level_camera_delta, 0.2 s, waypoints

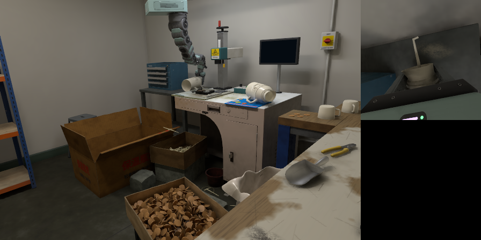R 201 369 2835, -7 91 40, 76 31 -57, 77. Base. Camera 1154, -1 27 96, 100 5 0

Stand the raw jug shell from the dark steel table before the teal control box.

R494471493511499491490 B500500500
